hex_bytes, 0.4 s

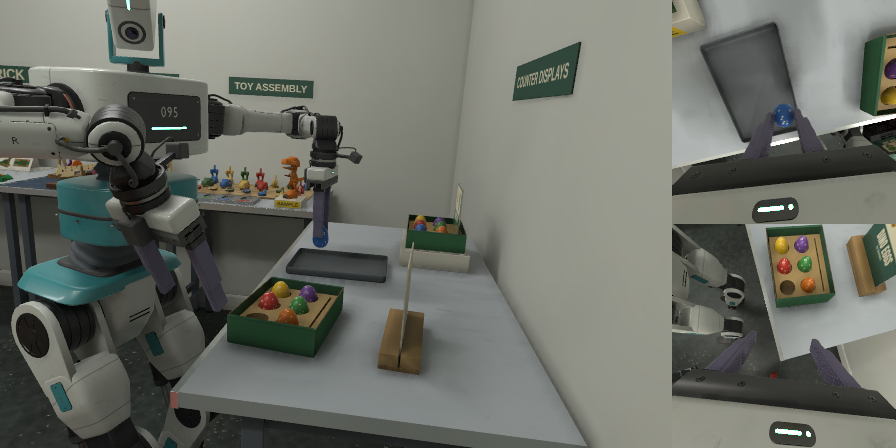R -204 278 663, 21 91 36, 87 0 -50, 100. L -23 303 1167, 0 100 0, -25 0 -97, 38. Base. Camera 1200, 1 24 97, 100 -5 0

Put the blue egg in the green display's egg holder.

8008008008008008003877E5CA57C67FC8087FEBA5800800800
